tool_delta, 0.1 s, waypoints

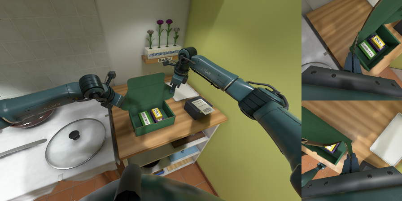R 119 382 513, -17 98 12, 36 -5 93, 2. L -142 379 405, 20 83 52, 89 7 -45, 2. Base. Head -8 42. Camera 550, 0 66 75, 100 0 0

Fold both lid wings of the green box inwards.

R498491501497500519498 L497512502511503485498 B500500500 E496500
